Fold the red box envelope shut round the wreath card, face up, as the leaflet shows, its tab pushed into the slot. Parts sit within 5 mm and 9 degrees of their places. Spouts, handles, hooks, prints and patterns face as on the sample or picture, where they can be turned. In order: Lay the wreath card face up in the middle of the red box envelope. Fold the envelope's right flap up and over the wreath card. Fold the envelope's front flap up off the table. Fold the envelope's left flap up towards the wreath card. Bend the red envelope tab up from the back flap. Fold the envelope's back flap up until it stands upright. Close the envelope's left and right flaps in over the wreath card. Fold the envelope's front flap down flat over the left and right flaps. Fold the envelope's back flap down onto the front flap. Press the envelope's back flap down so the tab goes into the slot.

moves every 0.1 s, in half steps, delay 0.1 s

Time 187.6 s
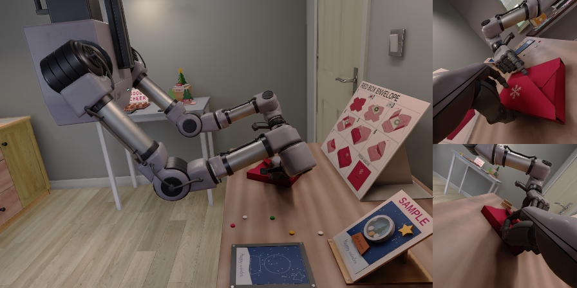C519 R537609458493594533504467594000t533578595i526609622m505540564r489538559l473537554e463578420 L550602486510592461494540592033t515487624i523421626m505457575r489460566l473462559e468569521

Lt501498501
Ri500499500 L497502497
hold
Lt501498500
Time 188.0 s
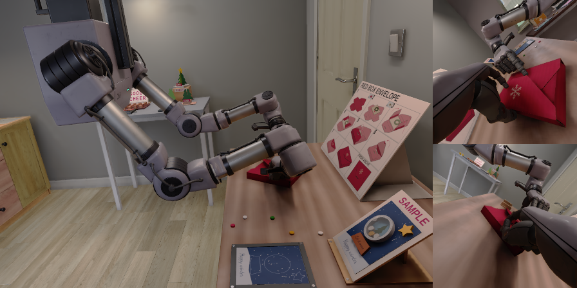C519 R537609458493594533504467594000t533578595i526609622m505540564r489538559l473537554e463578420 L550602486510592461494540592034t515487625i523421626m505457575r489460566l473462559e468569520

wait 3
Ri500499500 Lt501497499
L500500497504500502500
L500502497508500501500
L500502497510500500500
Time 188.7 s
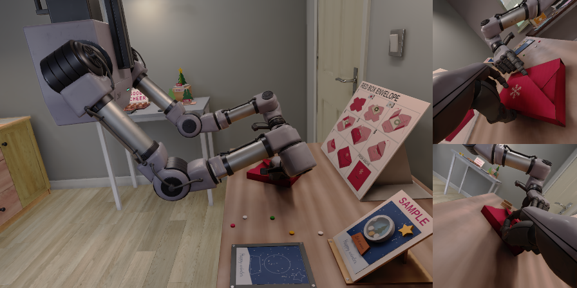C519 R537609458493594533504467594000t533578595i526610621m505540564r489538559l473537554e463578420 L550602485509592462494539592033t515487624i523421626m505457575r489460566l473462559e468569520

Ri500499501 L499502498510500500500
L499502496508500501500
L499502496506500501500
L499502496506500501500t501499500
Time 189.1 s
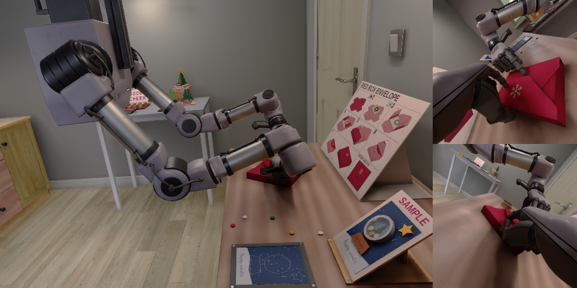C519 R537609458493594533504467594000t533578595i526610621m505540564r489538559l473537554e463578420 L550603485509594468494532594032t515486624i523421626m505457575r489460566l473462559e468568517

L497504497
L497506497507498499500
L497506497508498501500
L499504496508500501500
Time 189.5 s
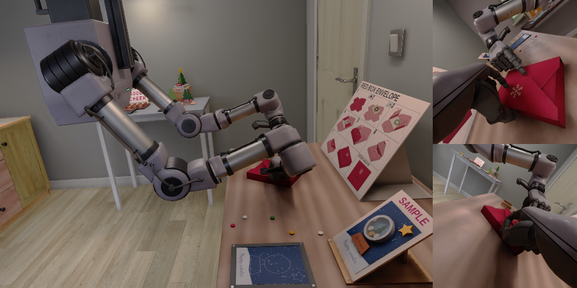C519 R537609458493594533504467594000t533578595i526610621m505540564r489538559l473537554e463578420 L550603485509596472494529596033t515486624i523420626m505457575r489460566l473462559e468568515

L500504497506500501500
L499504498503500500500
Li500500501
Ri500499500
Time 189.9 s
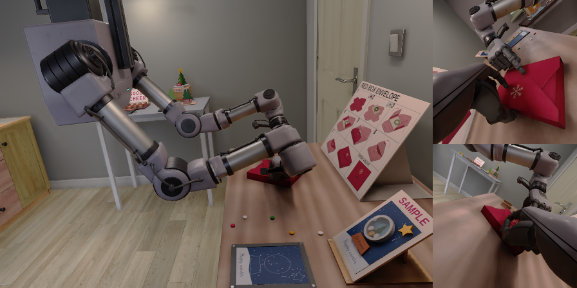C519 R537609458493594533504467594000t533578595i526610622m505540564r489538559l473537554e463578420 L550604484509597476494525597033t515487624i523421626m505457575r489460566l473462559e468568514

hold
Lt500499501
L498502501
L500500503
L501496504i500500499
L504494505
L504488505t500500499
